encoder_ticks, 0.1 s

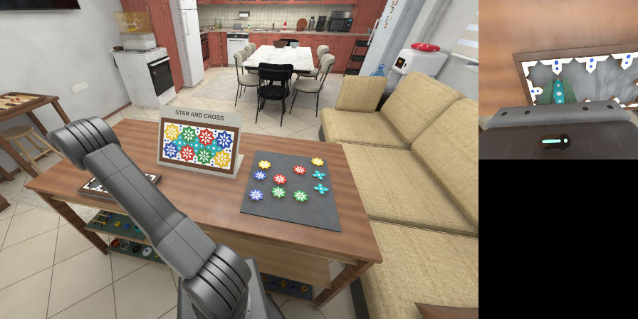R joints -43 65 36 0 79 67, 631 437 48, 0 0 -100, -41 -91 0, 18. Torso joints 342. Base. Camera -85 -16 633, 75 -16 -64, -21 -98 0
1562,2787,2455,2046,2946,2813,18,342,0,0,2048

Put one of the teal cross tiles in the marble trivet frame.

1563,2787,2462,2049,2937,2811,9,342,0,0,2048
